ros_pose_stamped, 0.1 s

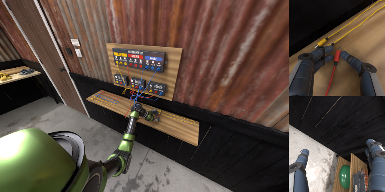R 383 -244 738, 85 -24 -47, 23 -63 74, 126, tips 0 -75 146, 12 74 147, -12 74 147. L 710 215 879, 78 -37 -51, -57 -75 -32, 15, tips 0 16 146, 12 -16 147, -12 -16 146. Base. Head 27 34. Camera 110 41 1515, 73 38 -57, 46 -89 0
right_pose: {position: {x: 0.3826, y: -0.2444, z: 0.7376}, orientation: {x: 0.803, y: 0.300, z: 0.414, w: 0.307}}
right_gripper: {position: 0.1261}
right_thumb: {thumb_x: 0.0000, thumb_y: -0.0749, thumb_z: 0.1456}
right_index: {index_x: 0.0115, index_y: 0.0737, index_z: 0.1467}
right_middle: {middle_x: -0.0115, middle_y: 0.0737, middle_z: 0.1467}
left_pose: {position: {x: 0.7099, y: 0.2154, z: 0.8786}, orientation: {x: 0.794, y: -0.351, z: 0.495, w: 0.016}}
left_gripper: {position: 0.0151}
left_thumb: {thumb_x: 0.0000, thumb_y: 0.0164, thumb_z: 0.1455}
left_index: {index_x: 0.0115, index_y: -0.0159, index_z: 0.1471}
left_middle: {middle_x: -0.0115, middle_y: -0.0156, middle_z: 0.1460}
base: {forward: 0.0000, left: 0.0000, turn_left: 0.000}
head: {pan: 0.478, tilt: 0.600}

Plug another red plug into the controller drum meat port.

right_pose: {position: {x: 0.3827, y: -0.2443, z: 0.7376}, orientation: {x: 0.803, y: 0.300, z: 0.414, w: 0.307}}
right_thumb: {thumb_x: 0.0000, thumb_y: -0.0748, thumb_z: 0.1456}
right_index: {index_x: 0.0115, index_y: 0.0736, index_z: 0.1468}
right_middle: {middle_x: -0.0115, middle_y: 0.0736, middle_z: 0.1468}
left_pose: {position: {x: 0.7098, y: 0.2158, z: 0.8777}, orientation: {x: 0.795, y: -0.351, z: 0.494, w: 0.016}}
left_gripper: {position: 0.0089}
left_thumb: {thumb_x: 0.0000, thumb_y: 0.0114, thumb_z: 0.1455}
left_index: {index_x: 0.0115, index_y: -0.0099, index_z: 0.1471}
left_middle: {middle_x: -0.0115, middle_y: -0.0116, middle_z: 0.1470}
